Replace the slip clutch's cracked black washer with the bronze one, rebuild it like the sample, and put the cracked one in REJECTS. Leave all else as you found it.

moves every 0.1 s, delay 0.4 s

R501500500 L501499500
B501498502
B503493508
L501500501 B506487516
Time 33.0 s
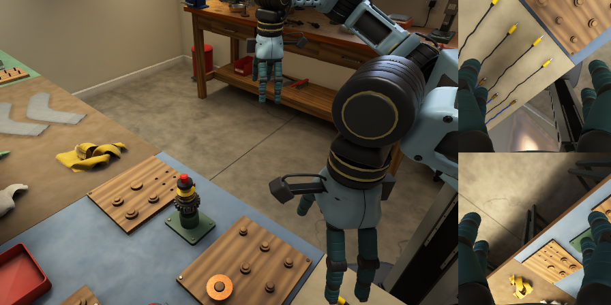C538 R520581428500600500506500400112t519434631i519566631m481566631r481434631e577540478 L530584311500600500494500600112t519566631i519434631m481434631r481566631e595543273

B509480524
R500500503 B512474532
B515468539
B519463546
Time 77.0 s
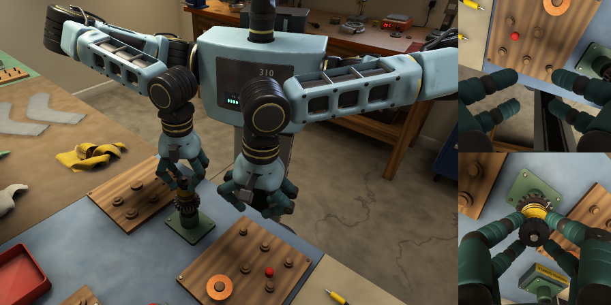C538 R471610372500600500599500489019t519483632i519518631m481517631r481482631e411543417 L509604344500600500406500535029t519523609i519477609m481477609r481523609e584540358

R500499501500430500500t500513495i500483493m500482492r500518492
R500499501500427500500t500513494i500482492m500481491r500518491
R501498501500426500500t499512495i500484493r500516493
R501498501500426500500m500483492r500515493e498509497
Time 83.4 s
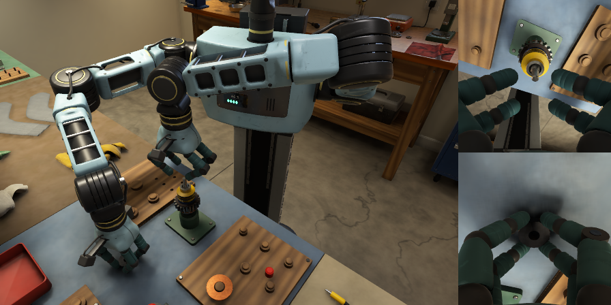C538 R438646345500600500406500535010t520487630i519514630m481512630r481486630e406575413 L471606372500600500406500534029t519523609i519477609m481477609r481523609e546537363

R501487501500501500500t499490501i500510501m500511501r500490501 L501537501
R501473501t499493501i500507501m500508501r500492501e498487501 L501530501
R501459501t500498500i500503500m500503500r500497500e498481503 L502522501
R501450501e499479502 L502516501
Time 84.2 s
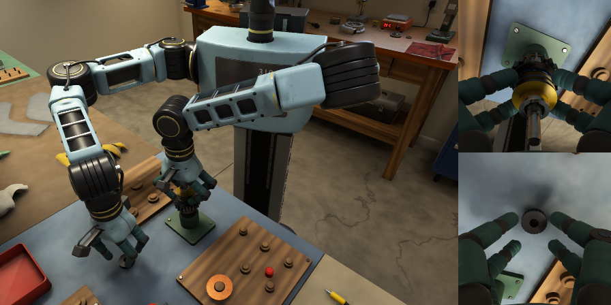C538 R438636345500600500406500535033t518475631i519524631m481524631r481475631e406571414 L471625371500600500406500535029t519523609i519477609m481477609r481523609e543545361

R500449500
R500462500
R500478500 Lt500501501i500500501m500500501r500500501
R501490500
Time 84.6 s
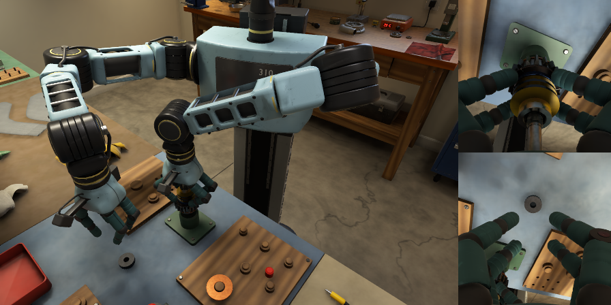C538 R437612345500600500406500535031t519476631i519523631m481523631r481476631e406561415 L471627372500600500406500534029t519522609i519477609m481477609r481523609e542546360

hold
R501499501
hold
Lt500495500i500505500m500505500
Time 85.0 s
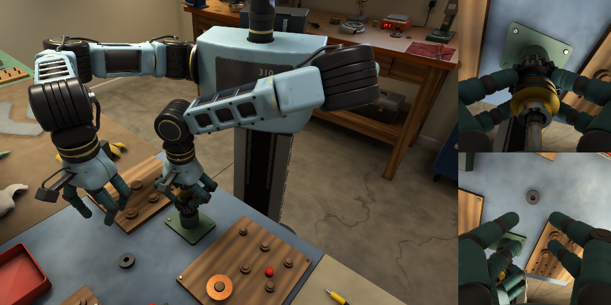C538 R437603345500600500406500535031t519476631i519523631m481523631r481476631e407558414 L471627372500600500406500534029t519523609i519477609m481477609r481523609e542546360

hold
Lt500495500i500505500m500505500
Lt500501500m500499500
L501501501500501500500t500496497i500506496m500507496r500492496
Lt500491494i500513491m500514491r500485491
L501501501500500500500t500487491i500517486m500519486r500481486
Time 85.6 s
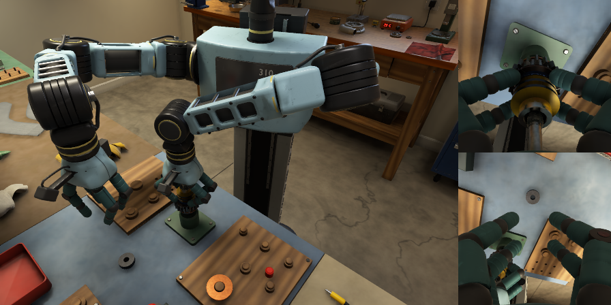C538 R437602345500600500406500535031t519476631i519523631m481523631r481476631e407557414 L471627372500600500406500534023t519520609i519480609m481479609r481523609e542546360

Li500516488r500483488
hold
hold
L501495501
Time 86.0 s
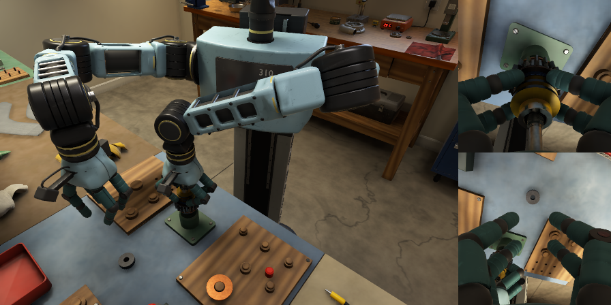C538 R437602345500600500406500535031t519476631i519523631m481523631r481476631e407557414 L471627371500600500406500535019t519518608i519483608m481481608r481520608e542546360

R501499501500499500500 L501489501
L501480501
R502499501500500500500 L501471501
L501460501e507484505
R502499501500500500500 L502452500e508481507
L506453498
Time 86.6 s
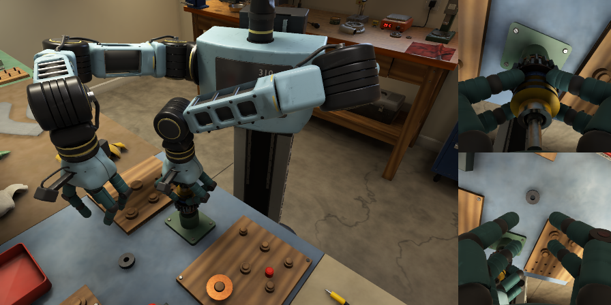C538 R437602345500600500406500534031t519476631i519523631m481523631r481476631e407557414 L471625371500600500406500535018t519518608i519483608m481481608r481520608e543545360

L512460494
L524475487
R504500502 L535488480
R515500511 L545497475
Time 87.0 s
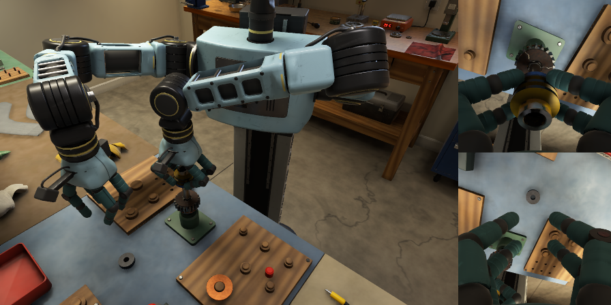C538 R437602345500600500406500534031t519476631i519523631m481523631r481476631e407557414 L472609371500600500406500535018t519518608i519483608m481481608r481520608e546538363

R529500522 L550500472
R544499536500501500500 L552501471e549502493
R555499546 L553502471e549503496
R561500551 L553502471
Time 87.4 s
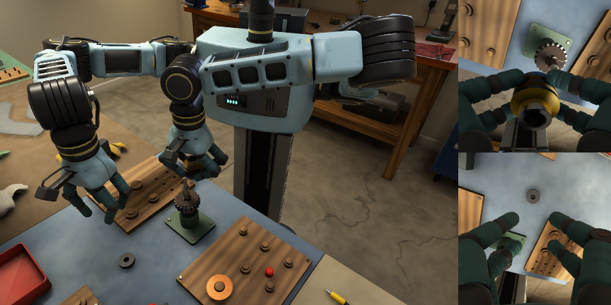C538 R437602345500600500406500534031t519476631i519523631m481523631r481476631e407557414 L480603366500600500406500535018t519518608i519483608m481481608r481520608e554536361

R561501550 L553502470
R552501543 L552502470
R539500533 L552502470
R523500520 L551502471
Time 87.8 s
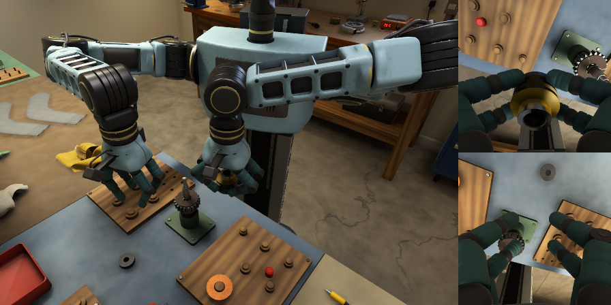C538 R455602359500600499406500535031t519476631i519523631m481523631r481476631e406556417 L500604354499600500406499535018t519518608i519483608m481481608r481520608e576537358

R511500510 L549502472e538511509
L541501477
L531501482
L519500490
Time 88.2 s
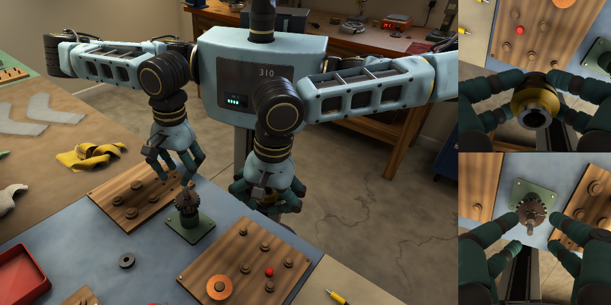C538 R470603370500600500406500535031t519476631i519523631m481523631r481476631e407555415 L515605345499600500406499535018t519518608i519483608m481481608r481520608e589541358

hold
hold
L500499501
hold
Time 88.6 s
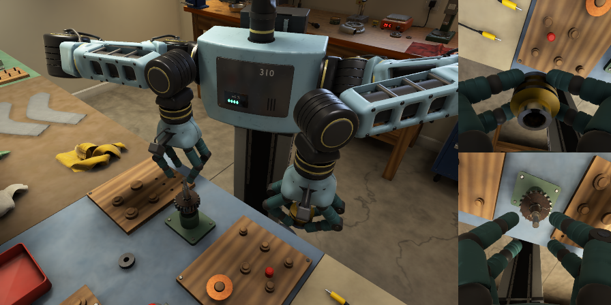C538 R471603372500600500406500535031t519476631i519523631m481523631r481476631e408555414 L530605336499600500406499535018t519518608i519483608m481481608r481520608e602545362

hold
hold
L499499502
hold
hold
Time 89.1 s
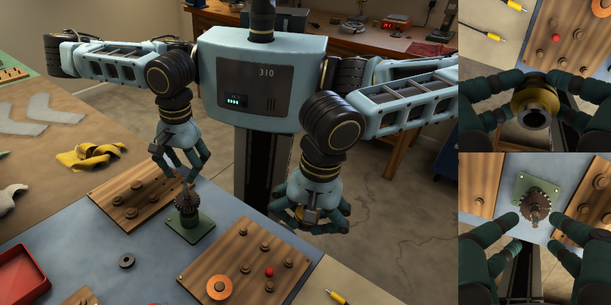C538 R471603372500600500406500535031t519476631i519523631m481523631r481476631e408555414 L530605336500600500406500535018t519518608i519483608m481481608r481520608e602545362

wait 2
R500514502
R500529503e498509499
R500541503 L499499501
R500543502
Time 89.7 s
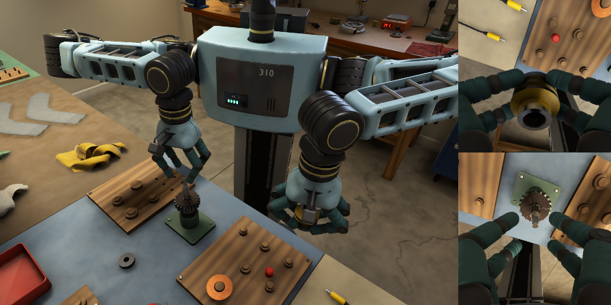C538 R471603372500600500406500535031t519476631i519523631m481523631r481476631e408555414 L530605336500600500406500535018t519518608i519483608m481481608r481520608e602545362

R500536502
R500526501
R500514501
Lt500489493i500516487m500518486r500484489
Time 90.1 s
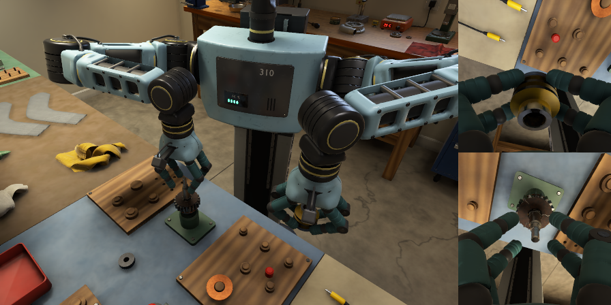C538 R471615372500600501406500535031t519476631i519523631m481523631r481476631e407559413 L530605336500600500406500535018t519518608i519483608m481481608r481520608e602545362

hold
hold
hold
hold
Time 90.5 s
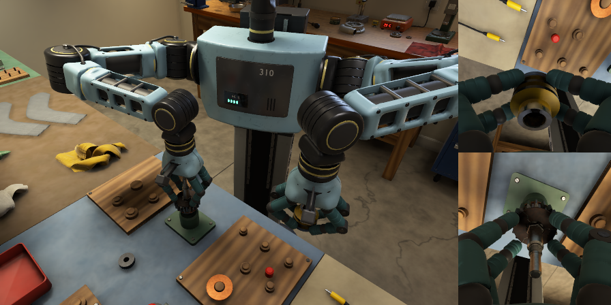C538 R471622372500600501406500535031t519476631i519523631m481523631r481476631e407562413 L530605336500600500406500535018t519518608i519483608m481481608r481520608e602545362

R500500501
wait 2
R499500501500499500500t500505500i500496500m500495500r500504500
hold
Rt500505500i500496500r500504500
R500499501t500501500i500499500m500499500r500500501
R500494501t500505498i500493498m500493498r500506498
R500486502499501501500t500509497i500487496m500486496r500513496
R500472502t500512496i500483494m500482494r500516494
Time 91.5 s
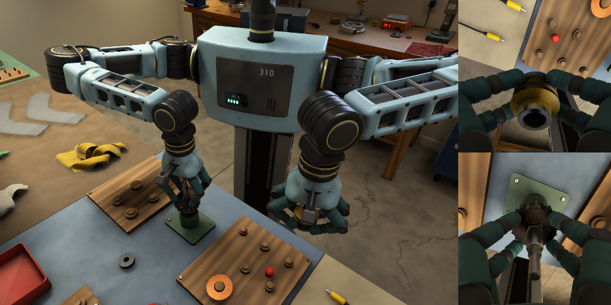C538 R471622372500600500406500534027t519478631i519522631m481521631r481479631e407562413 L530605336500600500406500535018t519518608i519483608m481481608r481520608e602545362

R500459502499500501500
R500449501498500501500
R498447500
R489458496499501501500e501482507
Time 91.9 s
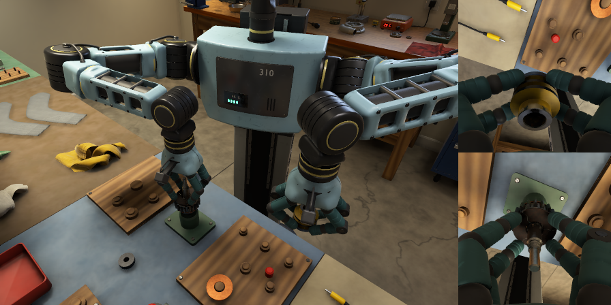C538 R471619372500600500406500535027t519479631i519522631m481521631r481479631e407561413 L530606336500600500406500535018t519518608i519483608m481481608r481520608e602545362

R477472492499503501500
R460489485498505502500
R446502480498506502500
R437514476498507502500
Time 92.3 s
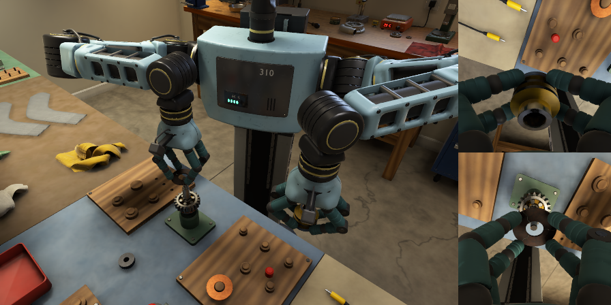C538 R470600371499600498406499535027t519479631i519522631m481521631r481479631e408553415 L530605336500600500406500535018t519518608i519483608m481481608r481520608e602545362

R434521475498508502500
R434525475497508502500
R435527475497508502500
R436528476497507502500
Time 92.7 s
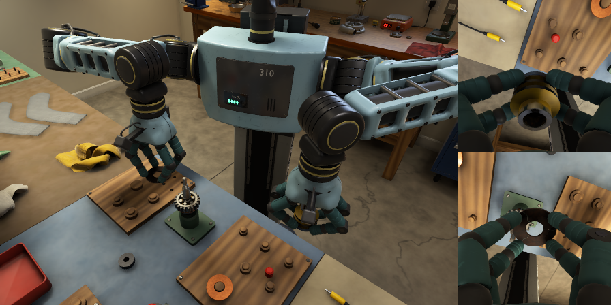C538 R456598366497600496408499540027t519479631i519522631m481521631r481479631e404553420 L530605336500600500406500535018t519518608i519483608m481481608r481520608e602545362

R435528476497507502500e495511506
R435529475497508503500
R435528475496508503500
R436528475496508502500
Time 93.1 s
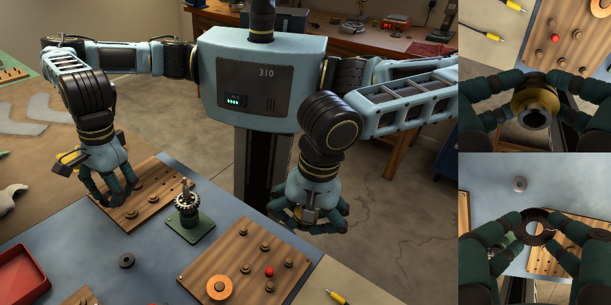C538 R433607357496600495413499549027t519479631i519522631m481521631r481479631e399560426 L530605336500600500406500535018t519518608i519483608m481481608r481520608e602545362

R436528475496507502500
R437528476496507502500
R441526478497507503500
R452521482497506503500
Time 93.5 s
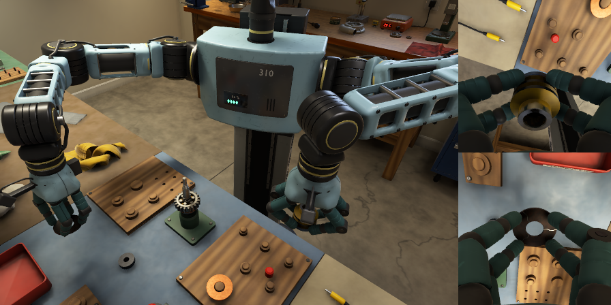C538 R410617348493599492418499557027t519479631i519522631m481521631r481479631e398564427 L530605336500600500406500535018t519518608i519483608m481481608r481520608e602545362

R465515487497504502500
R480509493
R492504497499501501500
hold
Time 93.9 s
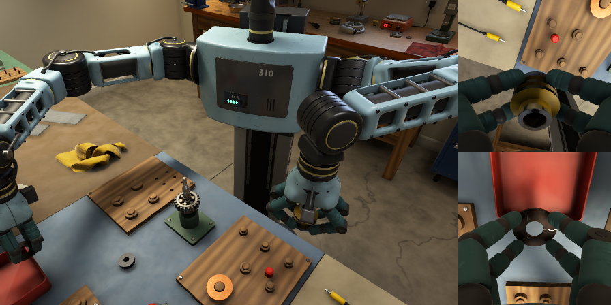C538 R389626339492599490423500564027t519479631i519522631m481521631r481479631e400568423 L530605336500600500406500535018t519518608i519483608m481481608r481520608e602545362

hold
R501499501 L501499501
hold
hold
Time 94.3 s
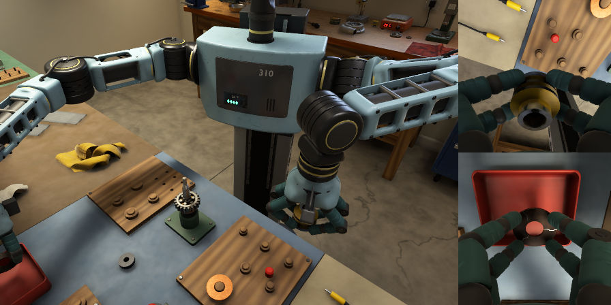C538 R382630337490599489425500566027t519479631i519522631m481521631r481479631e402570418 L530605336500600500406500535018t519518608i519483608m481481608r481520608e602545362

R498510500
R495521499
R496529499
R498531500
R500525501
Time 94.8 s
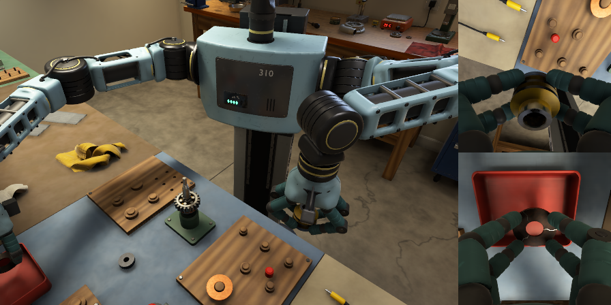C538 R381630336490599489425500566027t519479631i519522631m481521631r481479631e402570418 L530605336500600500406500535018t519518608i519483608m481481608r481520608e602545362

R501518502
R501510502
hold
R501500501
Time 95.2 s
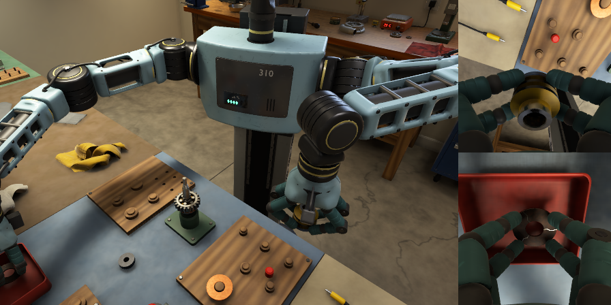C538 R380640336490599489425500566027t519479631i519522631m481521631r481479631e404574416 L530605336500600500406500535018t519518608i519483608m481481608r481520608e602545362

hold
hold
Rt499511496
Rt499508497i500487496m500487495r500512496
Rt499502499i500495498m500496498r500504498
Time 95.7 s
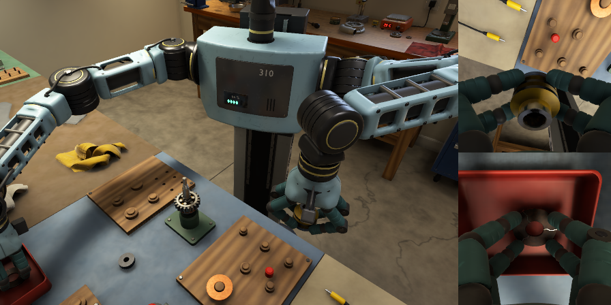C538 R380643336490599489425500566027t519479631i519522631m481521631r481479631e404576416 L530605336500600500406500535018t519518608i519483608m481481608r481520608e602545362

R501497501t499498500i500501500m500502500r500498500
R501484501i500502500m500503500r500497500
R501468501500500500500t500498500
R503455502501500499500 Lt500490494m500518485
R508452502m500501500
R523464503502499499500
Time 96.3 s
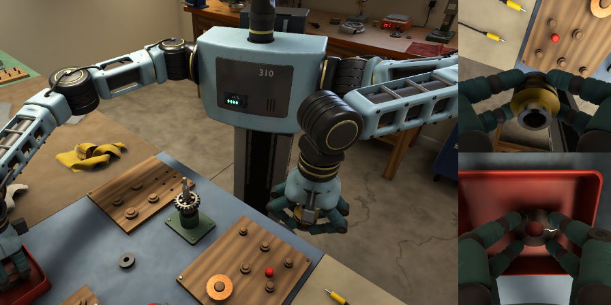C538 R380643336490599489425500566028t519478631i519522631m481521631r481478631e404576416 L530605336500600500406500535018t519518608i519483608m481481608r481520608e602545362

R540479503502497499500
R558492504503496499500e500491501
R570498505503495498500
R577501506503495498500
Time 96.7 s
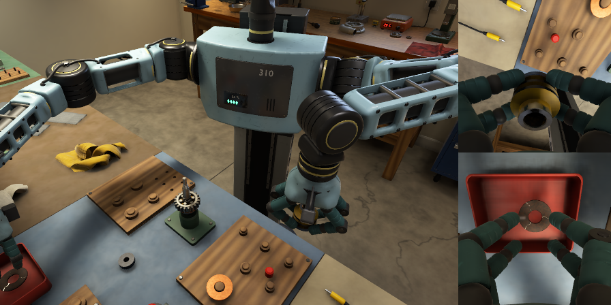C538 R381631336491599489425500566031t519476631i519523631m481524631r481476631e403571417 L530605336500600500406500535018t519518608i519483608m481481608r481520608e602545362

R579502507503495498500
R579502506502495498500
R579502506502495497500
R580503505503495497500
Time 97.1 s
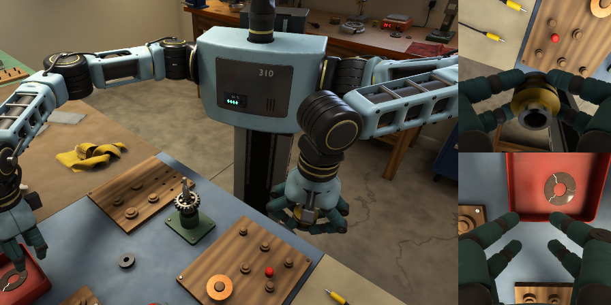C538 R398625336492599491422499563031t519476631i519523631m481524631r481476631e402568418 L530605336500600500406500535018t519518608i519483608m481481608r481520608e602545362

R580503504503495498500
R579503500503494498500
R578503496502494498500e536499467
R578502492502495497500
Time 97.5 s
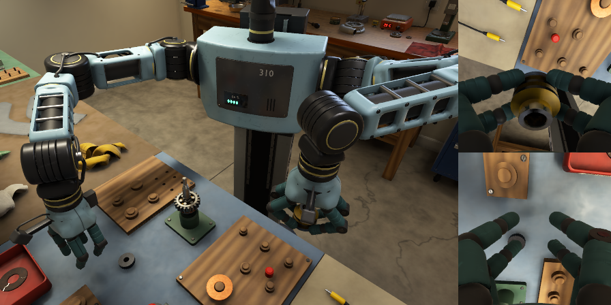C538 R429626338494600494418499557031t519476631i519523631m481524631r481476631e407567413 L530605336500600500406500535018t519518608i519483608m481481608r481520608e602545362

R577502487502495497500
R575502483502495497500
R570502480501495498500
R558501481501496498500
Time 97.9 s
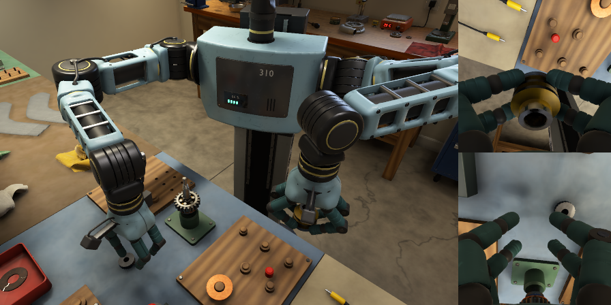C538 R453627338496600497415498552031t519476631i519523631m481524631r481476631e415567404 L530605336500600500406500535018t519518608i519483608m481481608r481520608e602545362

R544501485500497498500
R525501492
R511500497499499499500
hold
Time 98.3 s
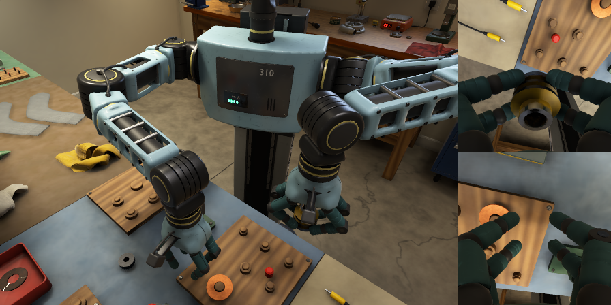C538 R479628332499600500412499547031t519476631i519523631m481524631r481476631e433568392 L530605336500600500406500535018t519518608i519483608m481481608r481520608e602545362

R499499501
hold
hold
hold
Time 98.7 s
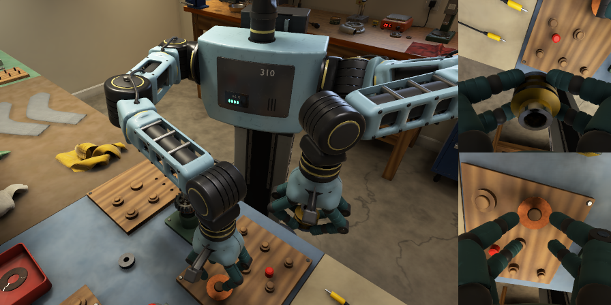C538 R491629327500600501410500545031t519476631i519523631m481524631r481476631e445569389 L530605336500600500406500535018t519518608i519483608m481481608r481520608e602545362

hold
R498499502
hold
hold
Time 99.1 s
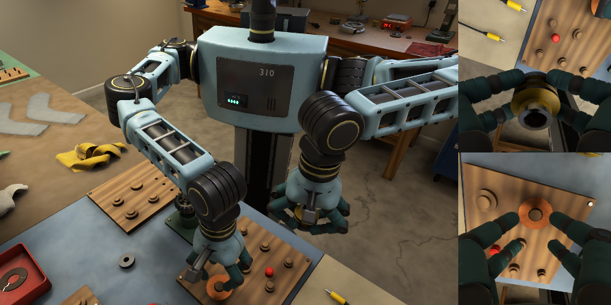C538 R491629327500600500410500544031t519476631i519523631m481524631r481476631e445569389 L530605336500600500406500535018t519518608i519483608m481481608r481520608e602545362

hold
R499514502
R499528502
R499532503
R499526502
